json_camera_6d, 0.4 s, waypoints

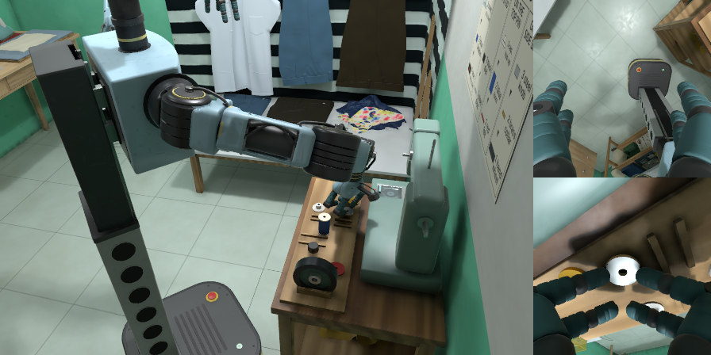R 216 90 1209, -6 72 69, -71 45 -54, 22, tips 18 -18 110, 19 20 109, -19 11 106, -19 -11 106. L -135 -495 1262, 5 80 59, 48 50 -72, 112, tips 19 66 131, 19 -66 131, -19 -66 131, -19 66 131. Base. Camera 819, -5 -80 -59
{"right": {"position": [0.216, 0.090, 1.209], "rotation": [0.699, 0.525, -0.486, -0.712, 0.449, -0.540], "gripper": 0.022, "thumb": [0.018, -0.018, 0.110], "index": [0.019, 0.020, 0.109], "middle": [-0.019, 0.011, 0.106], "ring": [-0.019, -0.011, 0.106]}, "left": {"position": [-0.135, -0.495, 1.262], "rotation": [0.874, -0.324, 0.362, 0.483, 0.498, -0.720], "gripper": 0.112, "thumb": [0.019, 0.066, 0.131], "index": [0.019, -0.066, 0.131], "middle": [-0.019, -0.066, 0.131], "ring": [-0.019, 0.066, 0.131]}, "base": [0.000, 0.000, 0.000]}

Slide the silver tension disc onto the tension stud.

{"right": {"position": [0.231, 0.044, 1.169], "rotation": [0.588, 0.469, -0.659, -0.756, 0.609, -0.242], "gripper": 0.007, "thumb": [0.018, -0.014, 0.107], "index": [0.019, 0.013, 0.106], "middle": [-0.019, 0.012, 0.106], "ring": [-0.019, -0.012, 0.106]}, "left": {"position": [-0.135, -0.495, 1.262], "rotation": [0.874, -0.326, 0.361, 0.483, 0.498, -0.720], "gripper": 0.112, "thumb": [0.019, 0.066, 0.131], "index": [0.019, -0.066, 0.131], "middle": [-0.019, -0.066, 0.131], "ring": [-0.019, 0.066, 0.131]}, "base": [0.000, 0.000, 0.000]}
